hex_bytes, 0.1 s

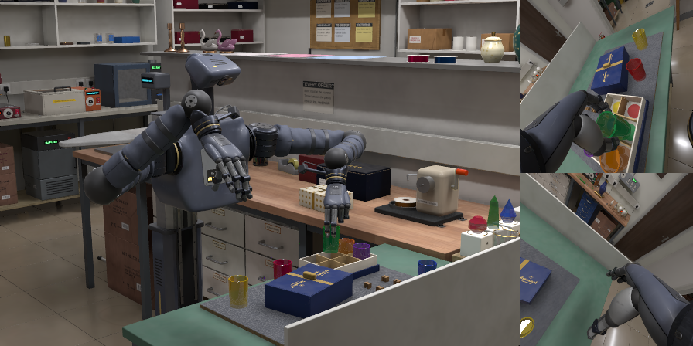R -72 381 1619, 0 100 0, 67 0 -74, 96, tips 15 -12 123, 21 106 124, 4 106 125, -13 107 122, -28 104 102. L 205 601 2022, 0 100 0, 9 0 100, 45, tips 15 -14 124, 24 -74 125, 7 -74 125, -10 -42 56, -22 -42 52. Base. Camera 737, 0 21 98, 100 1 0

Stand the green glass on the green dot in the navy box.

8008008008008008000008008008008008008008008008008008008008008008007FF7F28577EC7DF801B04800800800800800800800800800800800800800800800800800800
